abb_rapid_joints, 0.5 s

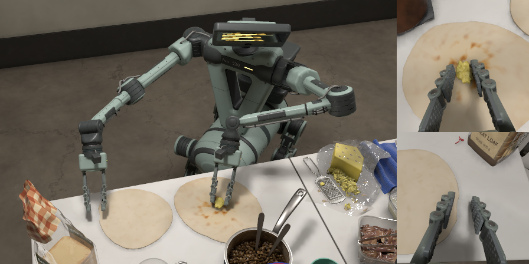R joints 78 15 -42 44 -116 65 -22, 874 -104 46, 59 45 -68, 61 -79 0, 32. L joints -56 137 57 114 -114 70 91, 637 210 35, 64 19 -75, 28 -96 0, 32. Torso joints 145. Camera 1649 680 1362, -64 -35 -68, -50 86 2
T_ROB_R: MoveAbsJ [78.2,14.9,-42.0,44.2,-115.6,65.3,-21.6], vmax, fine, tool0;
T_ROB_R: g_MoveTo 32.0;
T_ROB_L: MoveAbsJ [-55.6,136.9,57.4,113.9,-113.8,69.7,91.3], vmax, fine, tool0;
T_ROB_L: g_MoveTo 31.7;
Set_torso [144.9];

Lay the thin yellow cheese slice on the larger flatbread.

T_ROB_R: MoveAbsJ [81.0,22.3,-40.8,55.1,-113.2,74.3,-16.7], vmax, fine, tool0;
T_ROB_R: g_MoveTo 48.2;
T_ROB_L: MoveAbsJ [-56.2,136.8,56.9,114.1,-114.7,69.3,91.9], vmax, fine, tool0;
T_ROB_L: g_MoveTo 52.0;
